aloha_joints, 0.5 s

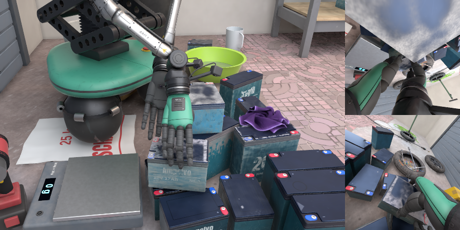R joints 37 5 -23 54 -38 -50 107, 559 -227 192, 13 8 -99, 54 -84 0, 96, tips 5 10 126, 24 132 109, -1 119 124, -24 118 116, -35 119 91. L joints 54 -17 -93 24 -108 -17 -21, 491 -236 282, 64 -76 9, 4 15 99, 32, tips 55 -103 74, 27 -143 97, 4 -158 97, -18 -145 97, -39 -121 88. Torso joints 5. Camera 936 -777 671, -53 68 -50, 78 62 1
[0.941, -0.289, -1.621, 0.418, -1.889, -0.290, -0.366, 0.33, 0.055, -0.103, 0.074, 0.027, -0.143, 0.097, 0.004, -0.158, 0.097, -0.018, -0.145, 0.097, -0.039, -0.121, 0.088, 0.653, 0.095, -0.403, 0.936, -0.660, -0.866, 1.866, 1.00, 0.005, 0.010, 0.126, 0.024, 0.132, 0.109, -0.001, 0.119, 0.124, -0.024, 0.118, 0.116, -0.035, 0.119, 0.091, 0.005]

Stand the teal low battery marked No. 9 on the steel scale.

[0.928, -0.281, -1.648, 0.427, -1.916, -0.390, -0.323, 0.18, 0.055, -0.103, 0.075, 0.027, -0.143, 0.097, 0.004, -0.135, 0.118, -0.017, -0.145, 0.098, -0.040, -0.120, 0.088, 0.637, 0.081, -0.402, 0.984, -0.680, -0.937, 1.876, 0.89, 0.007, 0.034, 0.126, 0.024, 0.133, 0.109, 0.000, 0.098, 0.128, -0.025, 0.098, 0.123, -0.035, 0.120, 0.090, 0.007]
